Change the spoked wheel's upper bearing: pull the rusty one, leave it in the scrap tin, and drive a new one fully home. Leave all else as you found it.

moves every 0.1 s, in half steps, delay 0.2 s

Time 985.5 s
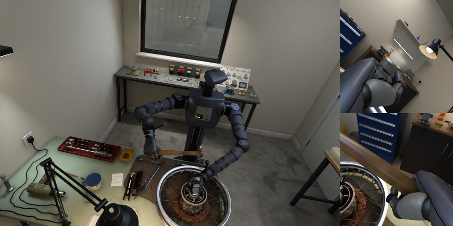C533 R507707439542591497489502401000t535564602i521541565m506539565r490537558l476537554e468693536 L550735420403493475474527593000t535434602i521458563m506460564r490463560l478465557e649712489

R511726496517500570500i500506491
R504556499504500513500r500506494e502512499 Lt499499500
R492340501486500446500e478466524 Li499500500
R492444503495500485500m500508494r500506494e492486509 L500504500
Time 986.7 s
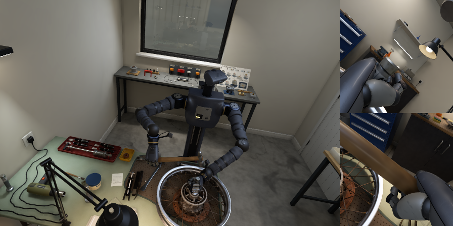C533 R507731440516599502487504401000t535564602i520540562m505540563r490539559l478538555e470698534 L550735421403493476475528593000t534435602i520458563m506460564r490463560l478465557e649712489

R503626503508500542500
R506614500510498530500 L501504497
R500382494492500456500m500508496
R491388503492500465500i500507495 Ll499495490
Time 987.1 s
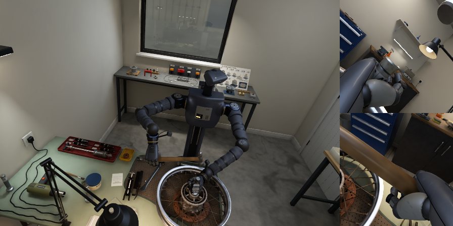C533 R507730440517598502488504401000t535564603i521540563m505540564r490538559l478537555e470698534 L550735421403493475474528593000t535435602i521458564m506460564r490463560l478465557e649712489

R501602504507500534500i500506493r500505494e513518487
R506642500511498540500i500507495e511522488
R500426494494500470500l501502499 Li499501500
R491364505489500455500i500507495
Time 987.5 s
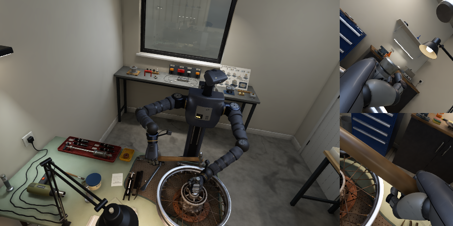C533 R507728440520598502488504401000t535564602i521540563m506540564r490538559l478537555e470697534 L550735421403493475474528593000t535435602i521458564m506460564r490463560l478465557e648712489

R499552504502500518500m499508495
R508656499513498546500l501502499 Lr499494491
R504482494500498487500e494496508
R492348501489500447500e478464524
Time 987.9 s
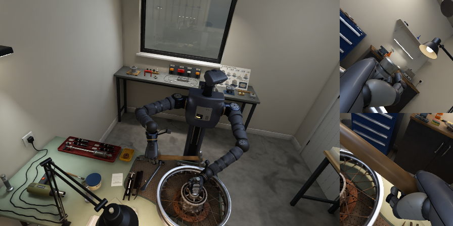C533 R507724439523597500487503401000t535565602i521541562m506540564r490538559l477537555e469696535 L550736421403493475474528593000t535435602i520458564m506460564r490463560l478465557e649712489

R496504506499500503500i500506493l501502499e500500500 Lr498494491
R507662502513498551500r499505494e520536479 Lt499498498
R507530496503498503500i500507495m500508495e500506500 Li501500499
R494340496488500445500e480470523
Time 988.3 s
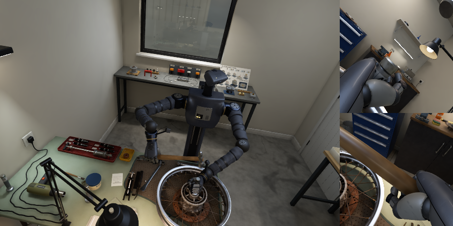C533 R507721439526597499488502401000t535565602i521541563m505540565r490538559l477537555e469695535 L550736421403493475474528593000t535435602i520459564m506460564r490463560l478465557e649712489

R491462505496502489500e495490504
R507656502511500551500e520534479 L501504502t499499499
R506574498508498518500i500507494l502501499e505518496
R496348495489500447500i500507494e480470523 Li500499500
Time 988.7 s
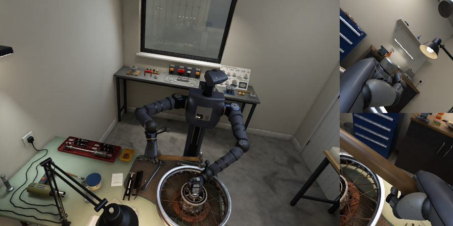C533 R507719439529596498487502401000t535565602i520541563m506540565r490538560l476538554e469695536 L550736420403493475474527593000t534434601i521458563m506460564r490463560l478465557e649712489

R491424505494500475500e488484515
R505640503509498546500r500505493l503501500e517528482 L501504502
R508614497510498530500l502501500 Lt499499500
R498378494492500456500 L502506493
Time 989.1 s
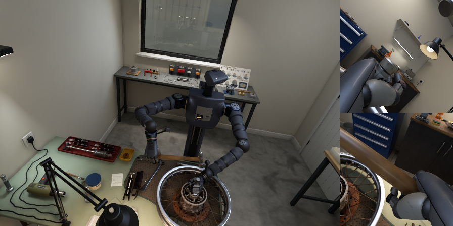C533 R507716439531595498487502401000t535565602i520540563m506540565r490538560l476537554e469694536 L550736420403493475474527593000t534435601i521458563m506460564r490463560l478465557e649712489

R489390504491500465500
R501604504505500534500e511518488
R508644499513500540500m499508494 Li499501500
R500428494496500470500 Lt500499500
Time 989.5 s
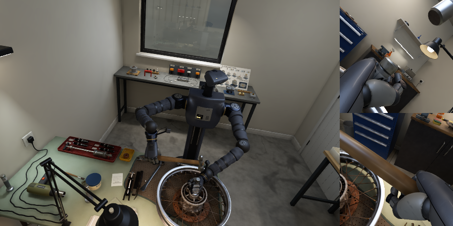C533 R508715439532595498488502401000t534565602i520541564m506540565r490537559l476537555e468694536 L550736420403494475474527593000t534435602i521457563m506460564r490463560l478465557e649712489

R491368503490500457500
R499554503502500518500i501507492r500506494
R508656499513498546500i501507494e517530482 Lt500500499
R504482494500498487500l502502499e494494508
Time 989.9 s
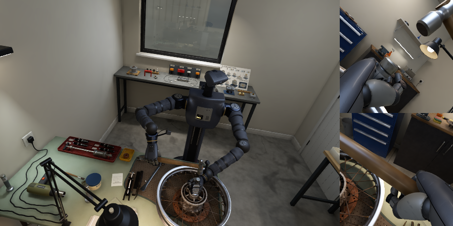C533 R508716439532595498488502401000t534565602i520541564m505539564r490537558l476537555e468694536 L550736420403493475474527593000t534435602i520458564m506460564r490463560l478466557e649712489

R494346500487500449500m500508496e480470523 Li501500499
R496504506499500503500i500506493
R507662502512498549500r500506494e518532479 Lt500499500l500495490
R504532494505498503500i500507495m500508496e499504503
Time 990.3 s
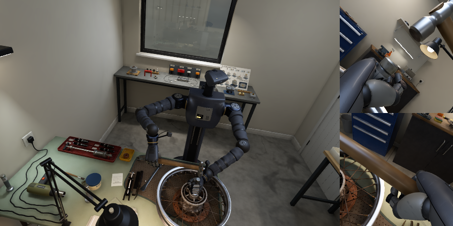C533 R508717438532595499488503401000t535565602i521541565m505539564r490537558l477537555e468694536 L550736420403493475474527593000t534435602i520458564m506460564r490463560l478466557e648711489

R492318496486500437500e478464524
R485324507485502442500
R494424508
R499502498500498494500
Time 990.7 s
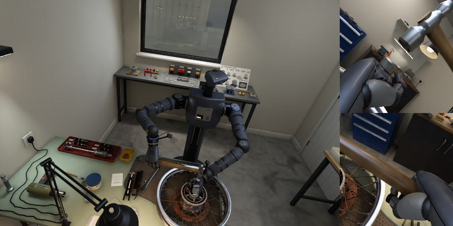C533 R508724438526596501488505401000t535564602i521541566m505540565r491537558l477537554e468694536 L550736419403493475474527593000t535435602i521458563m506460564r490463560l478466557e649712489

Lt500498499
Ri499506492r499506494
Lr499494491
hold
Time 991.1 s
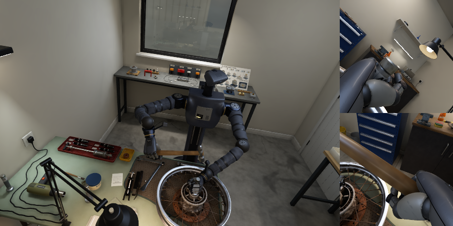C533 R508707439542590497489501401000t535564602i521541566m506540565r491537559l477537555e468692537 L550736420403493475475527593000t535435602i521458563m506460564r490463560l478466557e649712489

R501498497
R501500497l501502499 Li499500500
R501500497 Lt499498498l499495490
hold
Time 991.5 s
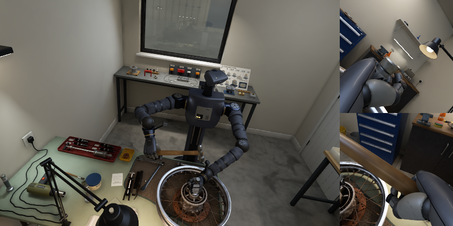C533 R508707439542591497489501401000t535564602i520541566m506540565r490537559l477537555e468692537 L550736420403493475475527593000t535435602i521458563m506460564r490463560l478466557e648712489

Ri500506491
hold
Ri500505491
R499500498 Li501500500l500495490
R503574497504500520500
R511704494514502563500m499508494l503502499
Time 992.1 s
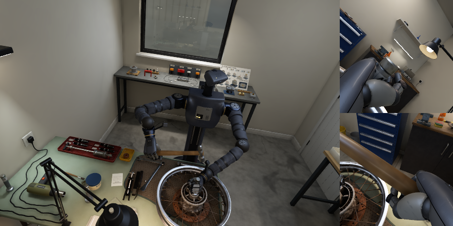C533 R508708439542591497489501401000t535564602i520541565m506539565r490537559l476537554e468693537 L550736420403493475474527593000t534435601i520458563m506460564r490463560l478466557e648712489

R509674497513500553500r500507493e518534479 Lt499498500r500494491
R499442498497500478500e490486514
R489354506491498453500i500507493e480470523
R499526503499500511500i499506491e503502495
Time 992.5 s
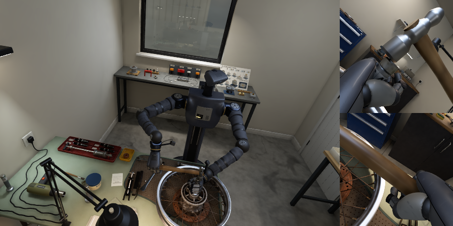C533 R509733438518598503488505401000t535564603i520540564m505539564r490538559l477537554e471698534 L550736420403493475474527593000t534435602i521458564m506460564r490463560l478466557e649712489

R508656499512498549500m500508495e517530482 L502504499l499495490
R503500497500498494500i500507494r500506494e497502503
R493336498486500446500i500507494e479472526
R495480504498500494500i501507494e498494501 Lt499498498
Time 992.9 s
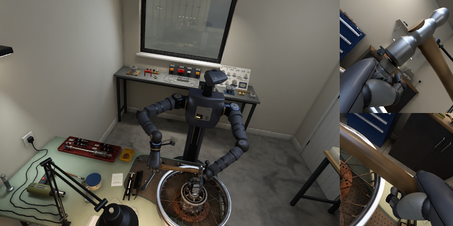C533 R509735439516599504488506401000t534564602i520540561m505539563r490539558l477538554e471698534 L550736420403493476475528593000t534435602i521458564m506460564r490463560l478465557e648712489

R506658500513498551500m500508497r500505496l501501500e522532476
R505550496506498511500i501507496e502512499
R494340496488502445500i501507495e479470526
R491440505494502481500i501507495m500508497e490484509 Li499501500
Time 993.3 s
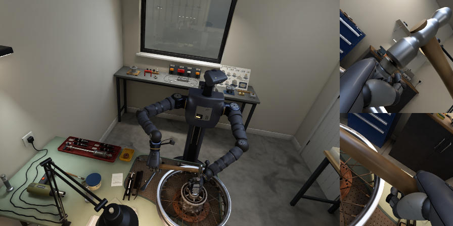C533 R509736439514599504489506401000t535564602i520540561m505540563r490539559l478538554e471698534 L550736420403493476475528593000t534434602i521458564m506460564r490463560l478466557e648712489

R507648502509500547500i500507494 L501504502t500499499r499494491
R508594497508498525500i500507496r500504494
R498362494490500451500i500508496r500503494
R489404504492500471500m500508497e486476515
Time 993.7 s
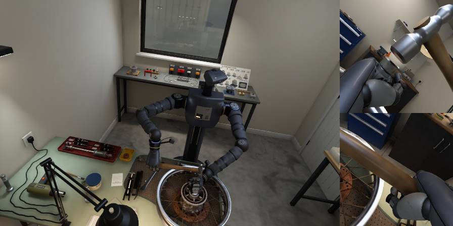C533 R509737439514599504488506401000t535564602i520540562m505540564r490539559l478538555e470697534 L550736420403493476475528593000t534435602i520458564m506460564r490463560l478466557e648712489

R503622503508500542500i500506493e515518482 Lt500499500
R508626499511498534500i500507496 Li501500500
R500400494493498460500r500503493
R491372503491500459500 Lt500500499
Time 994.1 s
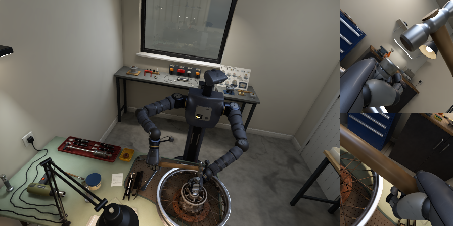C533 R508736439514599504488506401000t534565602i520541563m506540564r490539560l478537555e470696534 L550736420403493476474528593000t534435602i520459564m506460564r490463560l478466557e648713489

R499578504504500526500i500506493 Ll499495490
R508650499512498542500i501506494e514526485 L501504497
R502454493497500478500l501502499 Lt499499499r499494491
R491356503489500453500 Li500500499
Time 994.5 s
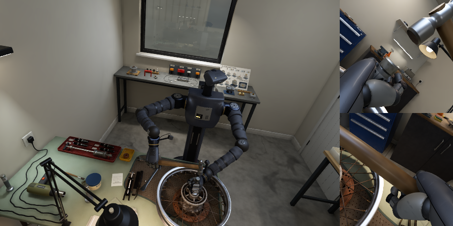C533 R508734440516599504488506401000t534565602i520542564m506540565r490538559l477537555e470696534 L550736420403493476474528593000t535435602i521458564m506460564r490463560l478466557e648713489

R497530505499500511500i500506492r500504493
R508660499512498549500m500508494e518530479 L502506499t499498500l500495490
R504506494503498495500e497496503
R493344498489500447500
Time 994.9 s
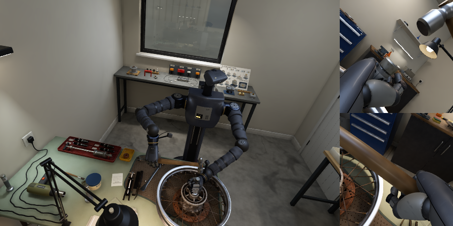C533 R508731440519598502488504401000t535564602i521541565m506540565r490537559l477537555e469695535 L550736420403493475474528593000t534435602i521458563m506460564r490463560l478465557e648712489

R495486504499500498500 Li500499500r498494491
R506660500511498553500m499508494r500505494 Lt500498498
R505554496506498511500i500507494r500505493e502512499
R494342496488500445500e478462524
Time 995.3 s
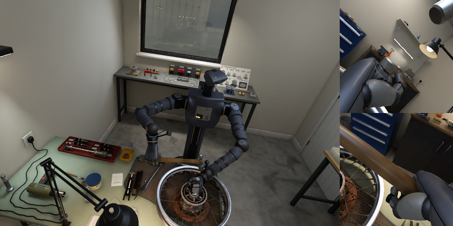C533 R508728439521598501488504401000t535564602i521540565m506539565r490537559l476537554e469694535 L550736420403493475474528593000t534435603i521458563m506460564r490463560l478465557e648712489

R491442503495500485500 Li499500500
R507648502510498549500
R508594497508498525500i499507494 Li499501500
R497362492489500449500r500505492e480470523 Li500501500l499495490
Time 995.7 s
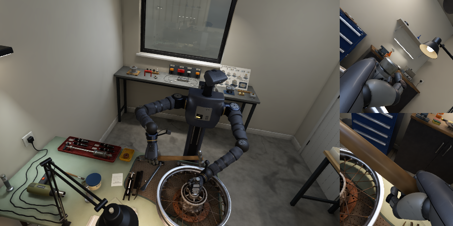C533 R507724439524597500488503401000t535564602i521540563m505539564r490538560l476538554e469693536 L550736420403493475474528593000t535434601i520457564m506460564r490463560l478465557e649712489

R491406503494500470500
R503620503508500542500
R508628497509500535500 Lr499494491
R500402494493500460500 Ll500495490
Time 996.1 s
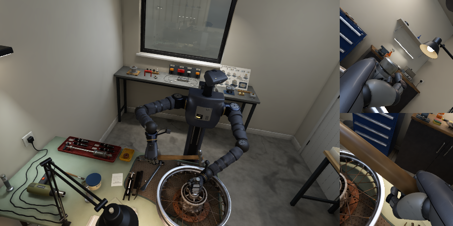C533 R507722439526596499488503401000t535564602i520540563m505539564r490538559l476537555e468693536 L550736420403494475474528593000t535435602i520458564m506460564r490463560l478465557e649712489

R491378503491500461500i501507495e484474520 Lt499499500
R501578502504500526500i501507492e511510488 Li501500500
R508650499513498544500i501507494l502501499e515526482
R502454493498500480500e491494511
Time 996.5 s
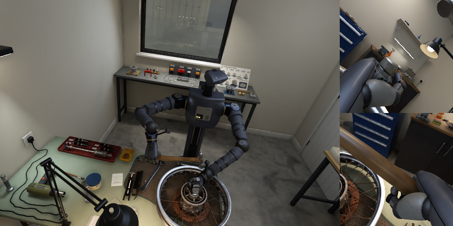C533 R507719439529596498488502401000t535565602i520540564m505539564r490537559l476537555e468693536 L550736420403494475474527593000t534435602i520458564m506460564r490463560l478465557e648712489

R491358503491500453500e480474523 Lr499494491
R497530503502500512500e503502497 Li500501499
R508660499512498549500i500506493
R504504494501498496500i500507495r499506494 L502508493l499495490
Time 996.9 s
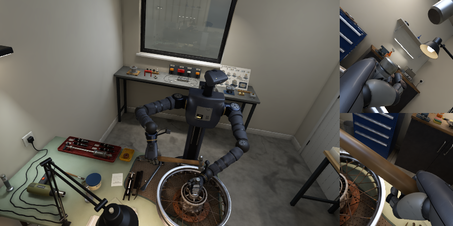C533 R507717438531595498487502401000t535565602i521541564m506539564r490537558l477537554e468693536 L550736420403494475474527593000t534435602i521458564m506460564r490463560l478465557e648712489

R491310497485500435500m499508497
R485332507486500444500i500507493e484470520
R494438506e491486511 Lt500498498
Lr500494491
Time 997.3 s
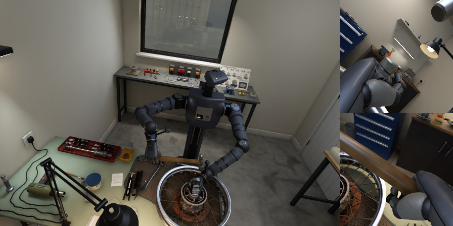C533 R508710438540592496488501401000t535565602i521541564m505539565r490537558l477537554e468693536 L550736420403494475474527593000t534435602i521459563m506460564r490463560l478465557e649712489

R506504492m500508495r500506494
Li499500500
Ri500506493 Ll499495490
R499530498501500504500 Li499499500
